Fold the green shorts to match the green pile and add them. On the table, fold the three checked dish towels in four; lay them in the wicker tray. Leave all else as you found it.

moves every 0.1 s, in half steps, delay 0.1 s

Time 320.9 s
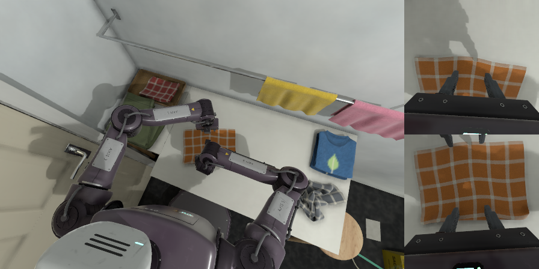C571 R488736299501594535600500497053e560665258 L490736336500600508600500497055e426635308

hold
hold
R500506497 L498506496
R498512496 L498512496
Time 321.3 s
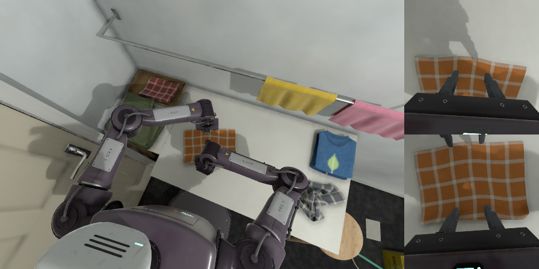C571 R488736299501594535600500497053e560665258 L490737336500600508600500497055e427634308

R500516494500502500500 L498518496
R500520494 L500520494500502500500
R500522494 L500522494
R498522493 L500524494
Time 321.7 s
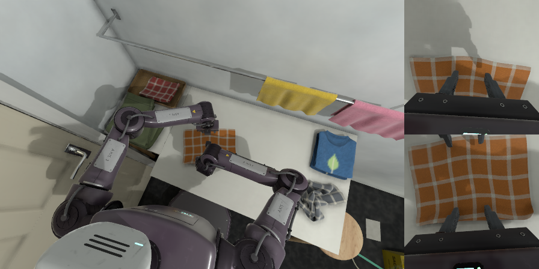C571 R489740298501594535600500496053e560666256 L490741336500600508600500496055e428637307

R498522493 L500522494
R500522494501502498500 L500520494
R500516494 L498516493
R498510496500500500500 L498510496
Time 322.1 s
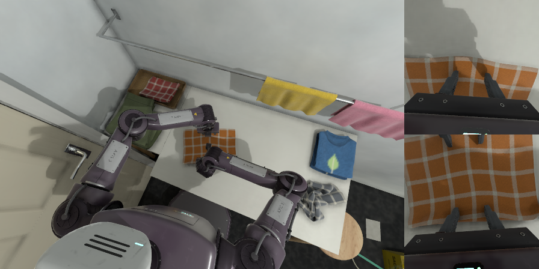C571 R489746297502594535600499496053e560668254 L490746335500600507600500496055e429640307

R498504499 L498504499
hold
hold
R498504499 L497502497
R497506497500500500492 L497504497500502500493
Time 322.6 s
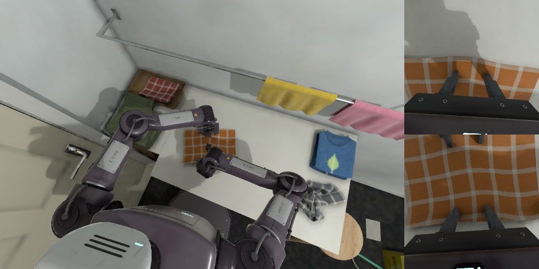C571 R489746297502594535600500496053e560668254 L490747335500600508600500497055e429641306

R498504496
L497504497
R500504497498500499504 L497504497500500500490
R498504499
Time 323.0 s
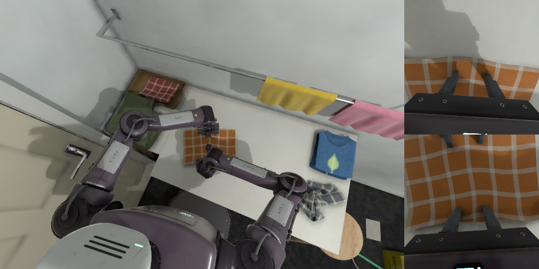C571 R489747297501593536600500496046e560668254 L490747335500600508600500496050e430641306

L498504499500500500503
R500504497500500500503
hold
hold
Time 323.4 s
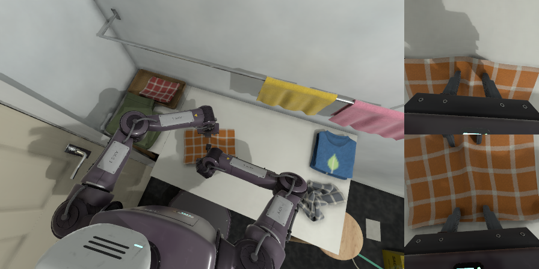C571 R488747297502593536600500495048e560669254 L490747335500600508600500496048e430641306

hold
R498504499498500499490 L497504497500500500490
R498504499498500499490 L497504497500500500490
R500504497500500500490 L497504497500500500490
hold
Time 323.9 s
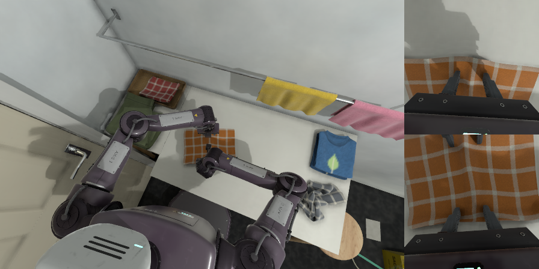C571 R489747297502594535600500495048e560669254 L490747335500600508600500496048e430641306

hold
hold
R498504499 L496504499500500500503
hold
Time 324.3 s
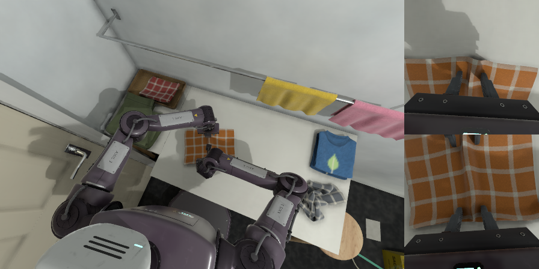C571 R489747297501593536600500495039e560669254 L490747335500600508600500496038e430641306

R498504499498500499493 L497504497502498501490
L498504499502498501490
L498504499500500500490
hold
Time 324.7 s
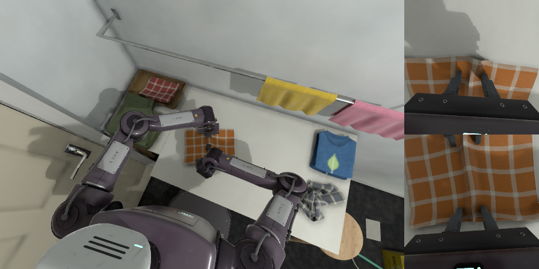C571 R488747297502594535600500495038e560669254 L490747335500600508600500496041e430641306

L496504499500500500490
L496504499500500500503
R501504498500500500492 L496504499500500500494
hold
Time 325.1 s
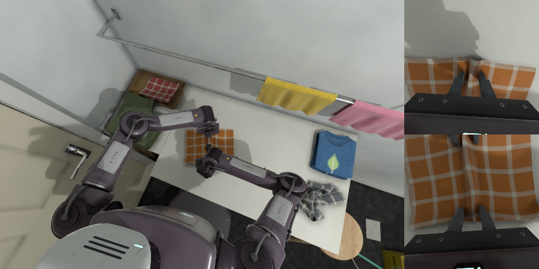C571 R488747297502594535600500495032e560669254 L490747335501600508600500496026e430641306

R500504497
R500504497498500499503 L497504497502500501490
hold
L497504497500500500503
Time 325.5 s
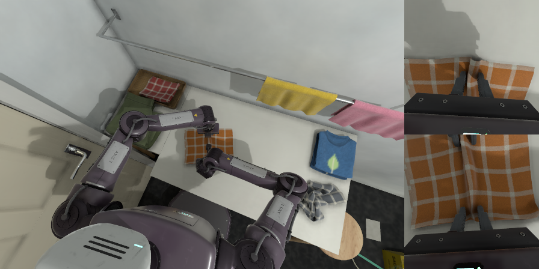C571 R488747297502594535600500495025e560669254 L490747335500600508600500496025e430641306

R500504497500500500490 L497504497500500500494
R500504497500500500490
R500504497498500499490
L497504497500500500490
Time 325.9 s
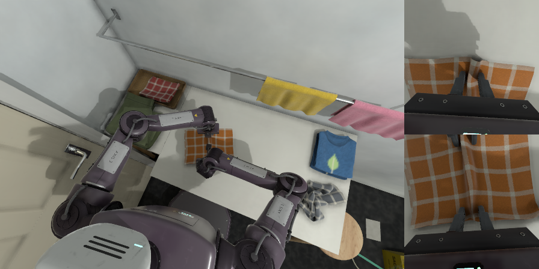C571 R488747297501593535600500495028e560669254 L490747335500600508600500496027e430641306

L497504497500500500490
L498504499500500500503
R500504497500498500493 L498504499500500500494
hold
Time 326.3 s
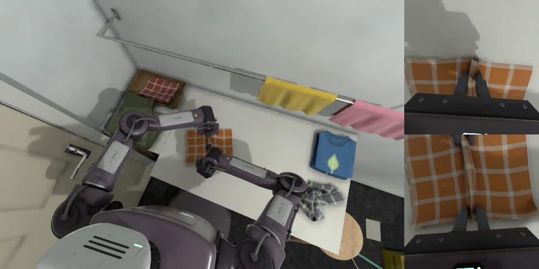C571 R489747297502594535600500495018e560669254 L490747335500600508600500496018e430641306

L497504497500500500490
R498504499 L497504497500500500490
hold
hold
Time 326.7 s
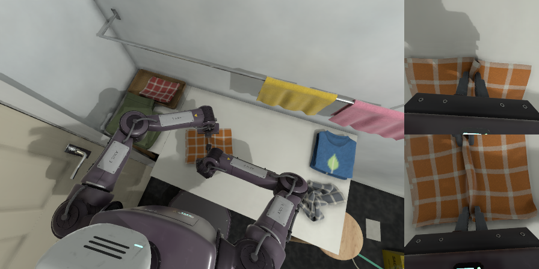C571 R489747297501593535600500496012e560668254 L490747335500600508600500496013e430641306

R498504499500500500495 L496504499500500500494
hold
R500504497498500499495
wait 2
R498504499500500500503
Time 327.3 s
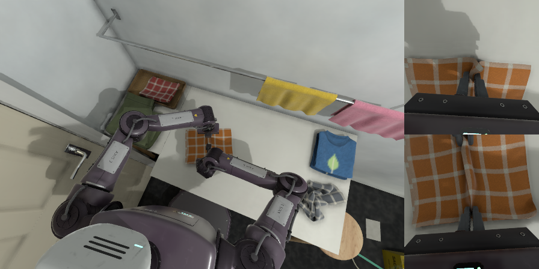C571 R489747297502594535600500496005e560669254 L490747335501600508600500496011e429641306

hold
L498504499500500500504
hold
hold
R498498499 L498498499
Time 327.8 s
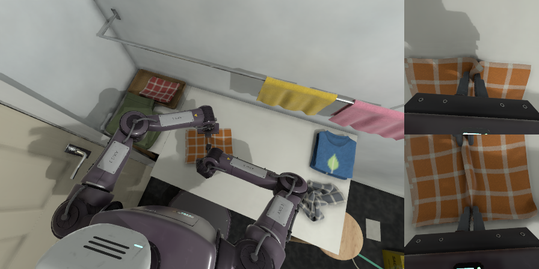C571 R489747297502594535600500496006e560669254 L490747335500600508600500496011e430641306

hold
R497500500
hold
hold
R498502499500500500495 L498502499500500500490
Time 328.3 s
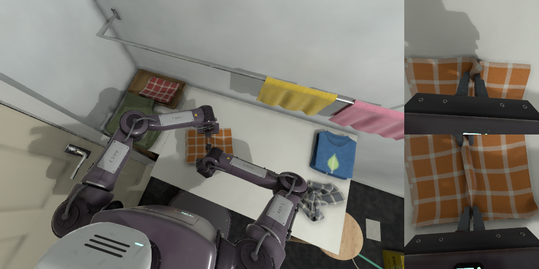C571 R489747297502594535600500496006e560669254 L490747335500600508600500496012e429641306

R498504499 L498504499
hold
hold
hold
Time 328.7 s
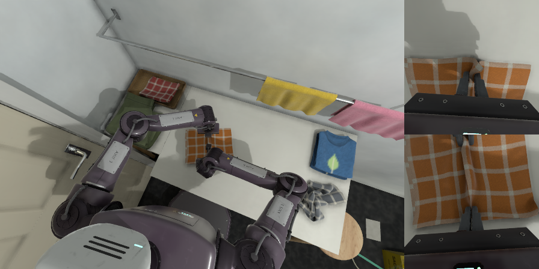C571 R489747297501594535600500496002e560669254 L490747335500600508600500496011e430641306

L497504497500500500495
L497502497500500500495
L498502499500500500495
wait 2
R498496499500500500515
R498492499500500500534
R498492499
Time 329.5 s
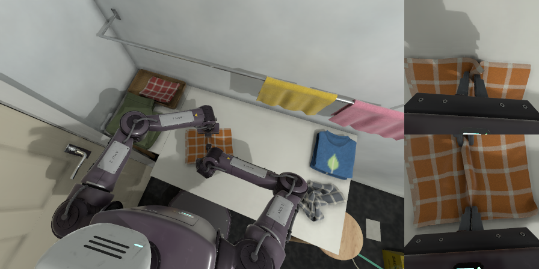C571 R489746297501594535600500496002e560669254 L490747335500600507600500496011e430641306

hold
hold
hold
hold
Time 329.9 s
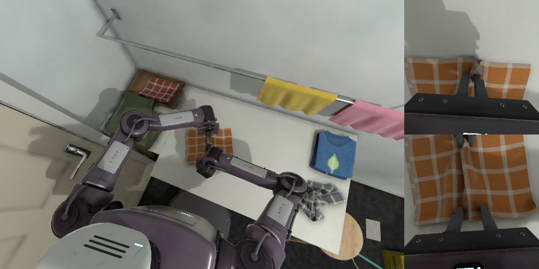C571 R489746297501594535600500496036e560669254 L490747335500600507600500496011e430641306

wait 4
R498508499
R498514499500500500490
R501510498500500500490
R501506498500500500490
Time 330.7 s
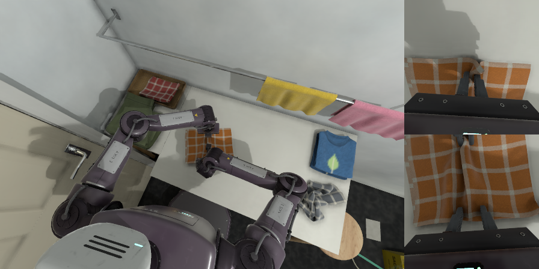C571 R488747297501594535600500496036e560669253 L490747335500600507600500496011e430641306

hold
hold
R500506497500500497503
R500506497500500497496
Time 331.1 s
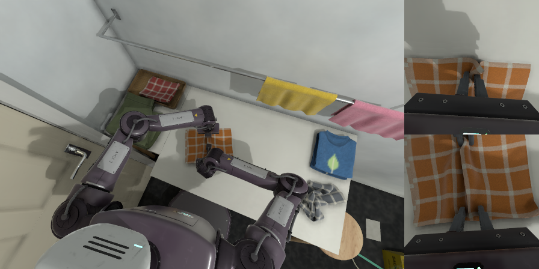C571 R488747297501593536600501496027e561669253 L490747335500600507600500496011e430641306

hold
hold
hold
hold
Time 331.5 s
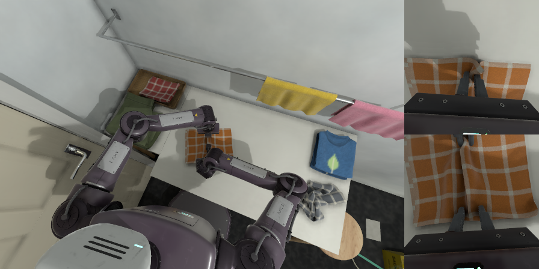C571 R488747297502593536600500496029e560669253 L490747335500600507600500496011e430641306

hold
R503506497498500499492
hold
R503506497498500499494
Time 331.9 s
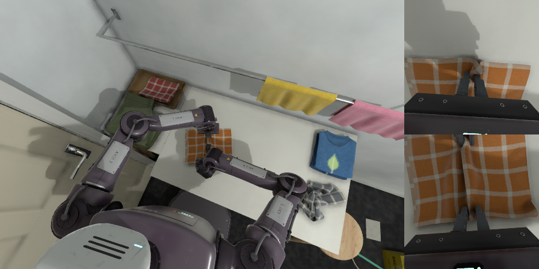C571 R488747297501593536600500496016e560669253 L490747335500600507600500496011e430641306

hold
R503506497500500500494
R503506497500500500494
hold
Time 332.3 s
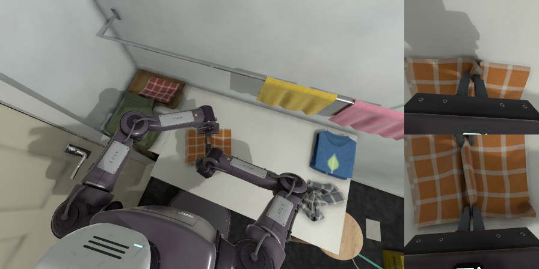C571 R488747297501593536600501496004e561669253 L490747335500600507600500496011e430641306

hold
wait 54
R501490498 L498486499
R501474498498498499500 L498468499500498500500
R500454500 L497450500
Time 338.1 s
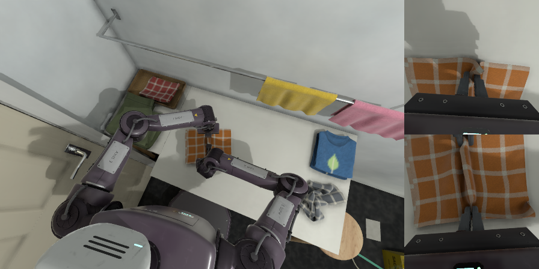C571 R489747297501593536600501496004e561669253 L490747335500600507600500496011e430641306

R501442498501498498500e499478520 L497440500500498500500
R501440498501496498500e502458531 L498436499500496500500
R506442500498494499500e507440535 L500438500501494498500
R513440503498490496500e511428533 L500438503500490497500
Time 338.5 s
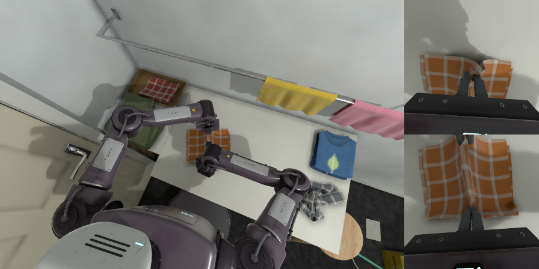C571 R489736297501593536600500498003e561663257 L490736335500600508600500497010e426634308

R519438506501484493500e515420526 L503438505500484494500
R525436508501482493500e521414516 L505436510501480493500
R529436512501480493500e526412504 L505436510501480493500
R535442515499480492500e527418494 L504442511501480493500e493468499
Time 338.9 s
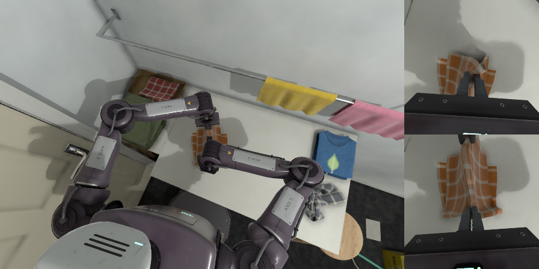C571 R494721299500593536600496509003e565646263 L491721337503600508599496509010e423627309

R537452516499480492500e526424485 L505454510501482493500e500466497
R532470518501480493500e526440483 L503470508501480493500
R528484517502480494500e523460480 L502486507504478493500
R527492518504478493500e521478479 L499494507504478493500
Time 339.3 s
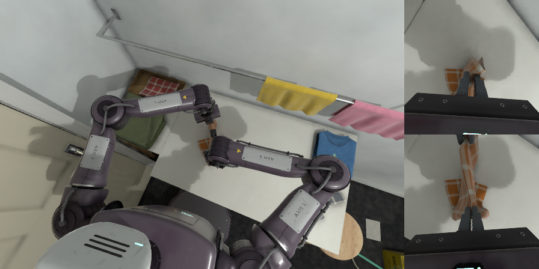C571 R502711303500593537596490525003e571629260 L493710339507599510597490524010e420621309

R527496518505476491500 L498496506504478493500
R525498520505478491500 L498496506505478491500
R524498518504478493500 L499498504505476491500
R524496518504476493500 L499498504504476493500
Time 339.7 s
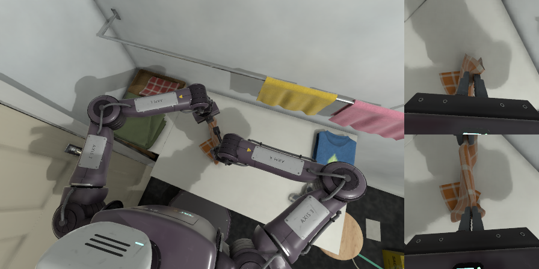C571 R508710307499592539590484540003e575626255 L493710341511598515590484540010e417622310

R524496518505476491500e517510475 L496498505504476493500
R524498521505476491500e516510479 L496498505505478491500
R523498523507478492500e513500479 L496498505507478492500
R521498521505478494500e513500479 L495498503505476494500
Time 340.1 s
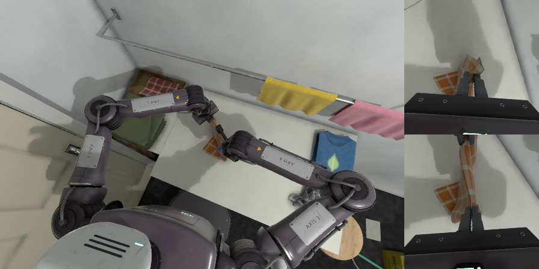C571 R514710312497591542580477556003e579627249 L493709342514597520580477555010e414624311

R520498520504478493500 L495498503504478493500
R517498517504482493500 L496500502502482494500
R509498511504486495500 L496500502501488496500
R505498504 L496498499503494497500
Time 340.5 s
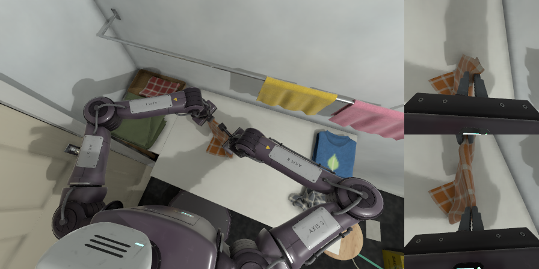C571 R518710317494590544569471567003e581627245 L492710344515596525569471567010e412625311

L497498497501498498500
hold
hold
hold
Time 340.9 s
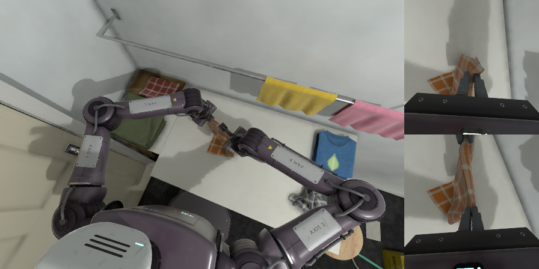C571 R519710317494589545567470568003e582627244 L492709344515595526566470568010e411625311

hold
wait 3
L497498497500500500508
hold
L498498499500500500514
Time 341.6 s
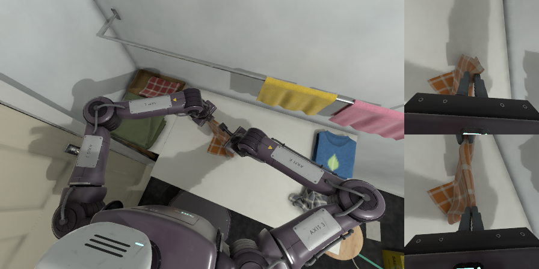C571 R519710317494589545567470568003e582627244 L492709344515595526567470568010e411625311

hold
L496498499500500500510
L493496499500496500500
L490492499500490497500
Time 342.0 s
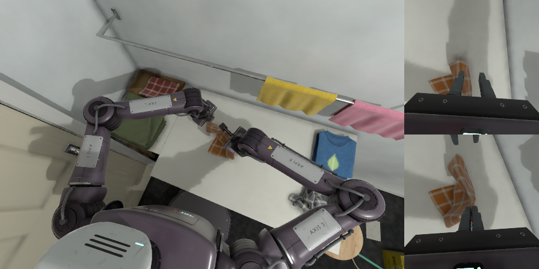C571 R519710317494589545567470568003e582627244 L492709344515595526567471568032e411625311

L480482501498482496500
L468470504497474495500
L467470501495472493500
L473480495495470493500
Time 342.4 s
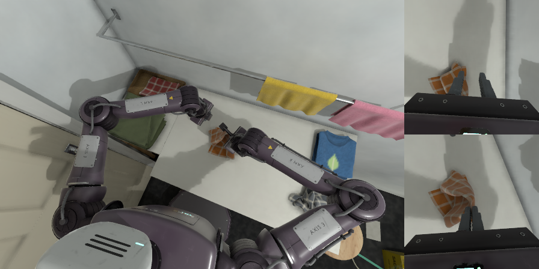C571 R519710317494589545567470568003e582627244 L488706345514595527556470577032e408624311

L482492487495470493500
L489500482494470495500e500498500
L489506480495468496500e501486498
L488508477497468495500e498490499
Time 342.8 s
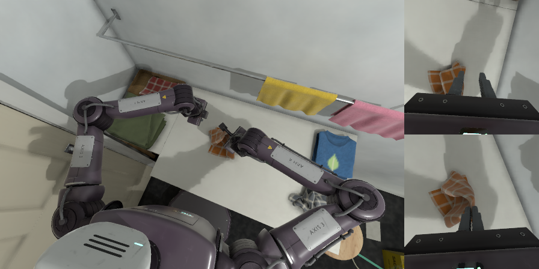C571 R519710317494589545567470568003e582627244 L484703343513596526535471589032e404624311

L488510474495468493500
L487510475495468493500e497506500
L487514475495468493500e500498500
L488514474495468493500e503492500
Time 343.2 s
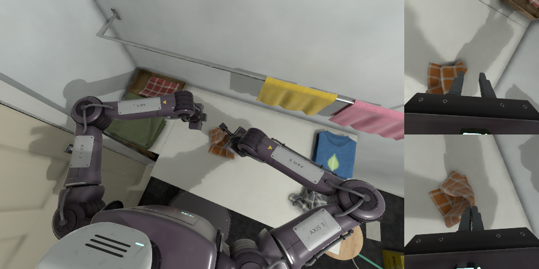C571 R519710317494589545567470568003e582627244 L482706338511596526511473596032e403623311

L488514471495470493500e500496500
R498498499 L488516471495470493500e497506500
L488518471495468493500e504508501
L490518475495468493500e507502501
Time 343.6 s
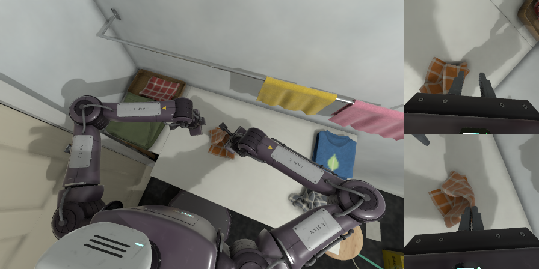C571 R519710317494589545567470568003e582627244 L480709332510596525486476596032e402623311

L491518476495468493500e507504501
L494520476495468493500e507510501
L496520478495470493500
L496518480495470493500
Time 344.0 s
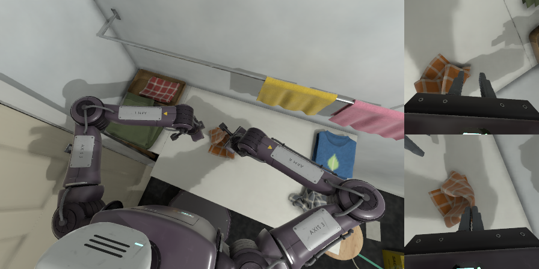C571 R519710317494589545567470568003e582627244 L478714327508597524461481590032e403624311

L497520482495468493500
L502522483497470495500
L506522481497470495500
L509524481495470493500
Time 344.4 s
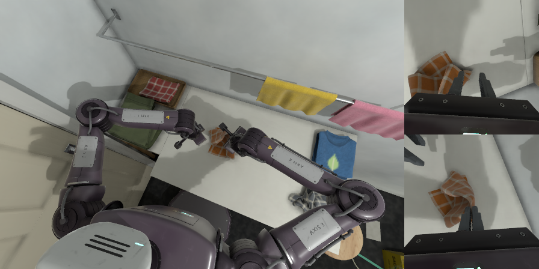C571 R519710317494589545567470568003e582627244 L478718324507597523442485580032e404628311

L510526479495470493500
L514528478495470493500
L517530478497470495500
L518530479497470495500
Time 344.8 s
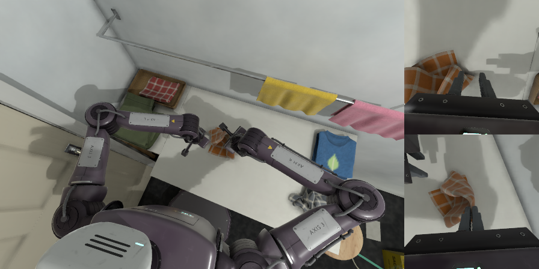C571 R519710317494589545567470568003e582627244 L481725319507598521423492563032e407634311

L520530477495470493500
L521532479495470493500e527526494
L519528482497474495500e524522494
L515520486498482496500e517514496
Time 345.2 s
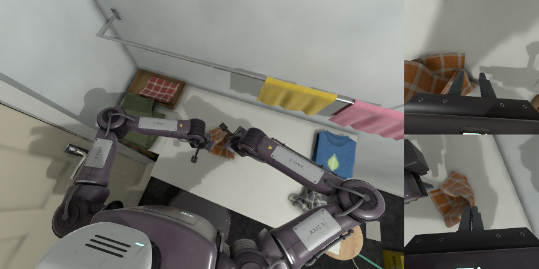C571 R519710317494589545567470568003e582627244 L486732314506598519410497543032e413640310

L507510492498490496500e508512497
L501502496e501506498
hold
L497498497500500500500
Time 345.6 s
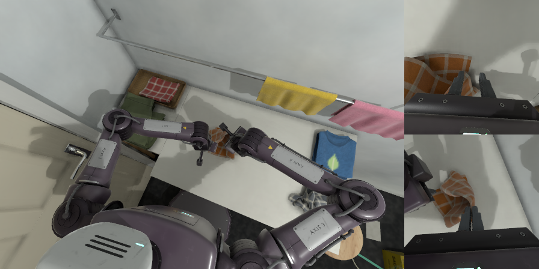C571 R519710317494589545567470568003e582627244 L489735313507598518406500535032e415643309

hold
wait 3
L498500499
L500508497
L502518494500502500500
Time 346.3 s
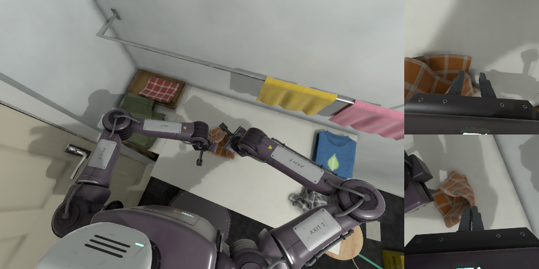C571 R519710317494589545567470568003e582627244 L489735313507598518406500535032e415643309

L504528493500506500500
L505532491501506498500
L506534490501506498500
L506532490500506500500
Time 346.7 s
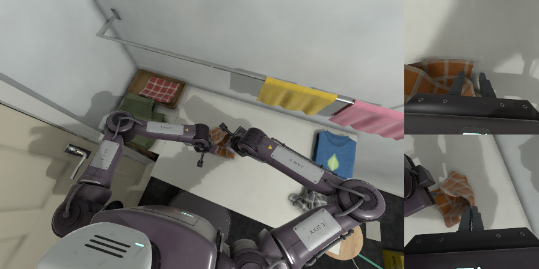C571 R519710317494589545567470568003e582627244 L490741312507598518407500537032e417646308

L505526491500504500500
L502518494500502500500
hold
hold
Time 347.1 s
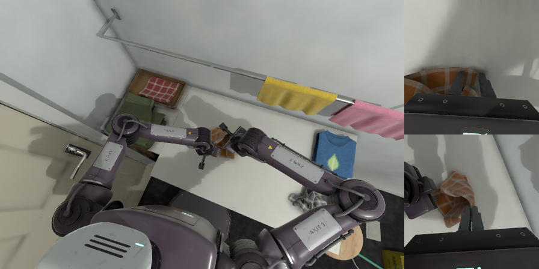C571 R519710317494589545567470568003e582627244 L491747310507598518409500540031e419649307

L497502497
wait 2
L497504497
L497506497500502500494
hold
L497506497500500500500
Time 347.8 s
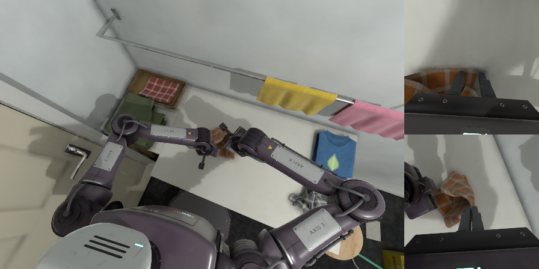C571 R519710317494589545567470568003e582627244 L491747310508598518409500541031e418649307

hold
L496506499502500501492
hold
L493506499500500503496
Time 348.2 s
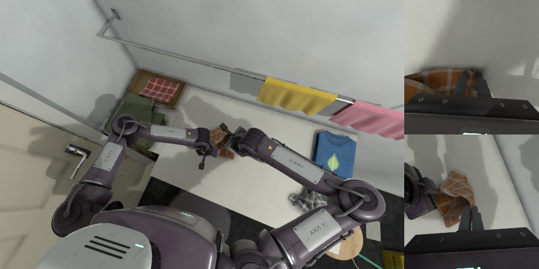C571 R519710317494589545567470568003e582627244 L492747310509598518409501541018e418650307

L496506499
L497506497500500503495
hold
L497506497500498500497
